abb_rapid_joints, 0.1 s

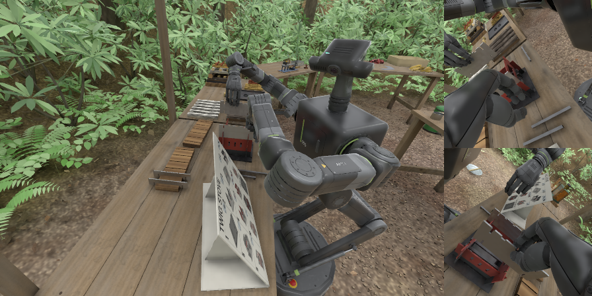R joints 138 93 -100 109 135 -94 -50, 318 -364 247, 2 11 -99, 19 98 11, 0, tips 16 41 124, 21 53 126, 4 52 125, -12 50 121, -27 51 108. L joints 108 18 -80 113 114 -60 -14, 287 -97 201, -1 -4 -100, 34 94 -4, 13, tips 15 -33 124, 23 -60 125, 6 -61 126, -10 -40 66, -22 -39 59. Torso joints 207. Base. Camera 577 596 644, -16 -81 -56, -98 18 4
T_ROB_R: MoveAbsJ [137.8,92.6,-100.1,108.6,135.5,-93.7,-49.8], vmax, fine, tool0;
T_ROB_R: g_MoveTo 0.0;
T_ROB_R: Set_thumb [16.3,40.9,123.5];
T_ROB_R: Set_index [21.3,53.4,125.5];
T_ROB_R: Set_middle [4.0,51.5,124.8];
T_ROB_R: Set_ring [-12.5,49.6,121.3];
T_ROB_R: Set_little [-26.8,50.5,108.3];
T_ROB_L: MoveAbsJ [108.3,17.7,-79.7,113.4,113.8,-59.7,-13.9], vmax, fine, tool0;
T_ROB_L: g_MoveTo 12.5;
T_ROB_L: Set_thumb [14.6,-33.1,124.4];
T_ROB_L: Set_index [23.2,-60.1,125.1];
T_ROB_L: Set_middle [5.7,-61.2,125.7];
T_ROB_L: Set_ring [-10.0,-40.1,65.6];
T_ROB_L: Set_little [-21.6,-39.3,59.1];
Set_torso [206.8];
Set_base [0.0,0.0,0.0];

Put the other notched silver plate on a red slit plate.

T_ROB_R: MoveAbsJ [139.0,97.2,-103.1,113.7,135.0,-92.6,-50.5], vmax, fine, tool0;
T_ROB_R: g_MoveTo 0.5;
T_ROB_R: Set_thumb [18.3,73.0,106.5];
T_ROB_R: Set_index [19.2,33.5,115.6];
T_ROB_R: Set_middle [4.7,42.7,120.1];
T_ROB_R: Set_ring [-12.2,46.3,119.4];
T_ROB_R: Set_little [-27.4,51.0,108.9];
T_ROB_L: MoveAbsJ [108.5,17.7,-79.6,113.3,113.9,-59.8,-13.8], vmax, fine, tool0;
T_ROB_L: Set_thumb [14.6,-33.0,124.4];
T_ROB_L: Set_index [23.2,-59.7,125.1];
T_ROB_L: Set_middle [5.7,-60.8,125.8];
T_ROB_L: Set_ring [-10.0,-40.1,65.7];
T_ROB_L: Set_little [-21.4,-39.4,59.1];
Set_torso [205.6];
